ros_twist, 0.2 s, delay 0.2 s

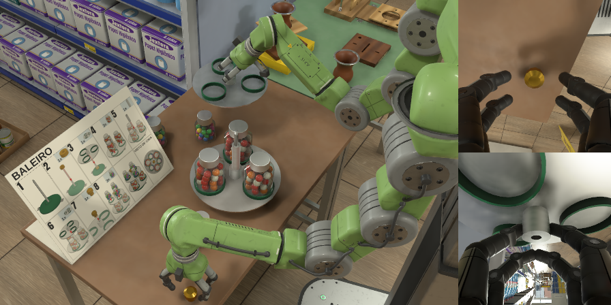R 596 -365 225, 57 -19 -80, 32 95 0, 26, tips 19 -19 147, 18 24 147, -18 5 142, -18 -4 142. L 482 279 68, 0 0 -100, -100 6 0, 60, tips 18 38 146, 18 -38 146, -18 -38 146, -18 38 147. Base. Camera 206 823 1197, 21 -65 -73, -95 -31 0

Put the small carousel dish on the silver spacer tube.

right_twist: {linear: {x: -0.068, y: 0.184, z: 0.115}, angular: {x: 0.01, y: 0.03, z: 0.56}}
right_gripper: {position: 0.012}
right_thumb: {thumb_x: 0.000, thumb_y: 0.000, thumb_z: 0.000}
right_index: {index_x: 0.000, index_y: 0.000, index_z: 0.000}
right_middle: {middle_x: 0.000, middle_y: 0.000, middle_z: 0.000}
right_ring: {ring_x: 0.000, ring_y: 0.000, ring_z: 0.000}
left_twist: {linear: {x: 0.000, y: 0.000, z: 0.000}, angular: {x: 0.00, y: 0.00, z: 0.00}}
left_gripper: {position: 0.061}
left_thumb: {thumb_x: 0.000, thumb_y: 0.000, thumb_z: 0.000}
left_index: {index_x: 0.000, index_y: 0.000, index_z: 0.000}
left_middle: {middle_x: 0.000, middle_y: 0.000, middle_z: 0.000}
left_ring: {ring_x: 0.000, ring_y: 0.000, ring_z: 0.000}
cmd_vel: {linear: {x: 0.000, y: 0.000}, angular: {z: 0.00}}
